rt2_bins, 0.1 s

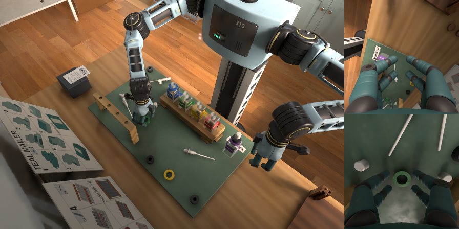R 496 -112 833, 0 0 -100, -96 -27 0, 45, tips 19 -31 131, 19 30 131, -19 30 131, -19 -30 131. L 408 365 1025, 0 0 -100, 91 42 0, 16, tips 19 17 131, 19 -16 131, -19 -16 131, -19 17 131. Base. Camera 793 360 1659, -40 -40 -83, -71 70 1

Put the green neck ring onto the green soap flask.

0 128 128 128 128 128 128 152 128 128 128 128 128 128 128 128 128 128 128 128 128 128 128 128 128 128 218 128 128 128 128 128 128 128 128 128 128 128 128 128 128 128
